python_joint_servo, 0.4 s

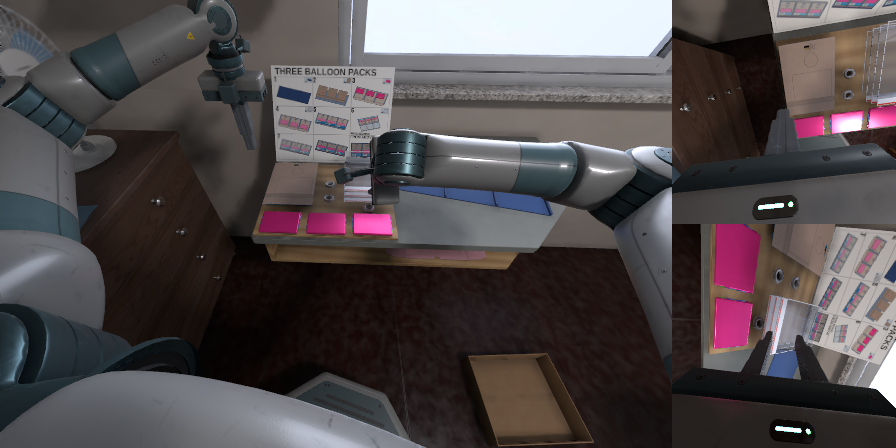R joints 87 14 -88 117 -135 88 -8, 620 82 135, 64 21 -74, 69 27 68, 42. L joints 93 57 -77 94 -87 105 -127, 610 412 185, 0 0 -100, 26 -96 0, 0. Torso joints 583. Base. Head 18 50. Camera 129 25 544, 61 19 -77, 30 -95 0
right.servo_j([1.514, 0.236, -1.540, 2.036, -2.356, 1.544, -0.134])
right.gripper.move(0.042)
left.servo_j([1.623, 1.001, -1.353, 1.646, -1.523, 1.826, -2.220])
left.gripper.move(0.000)
torso.move(0.583)
base.move(0.000, 0.000, 0.000)
head.move(0.308, 0.869)

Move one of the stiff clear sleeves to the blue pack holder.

right.servo_j([1.448, 0.208, -1.586, 1.973, -2.486, 1.527, -0.064])
left.servo_j([1.624, 1.001, -1.352, 1.647, -1.523, 1.826, -2.219])
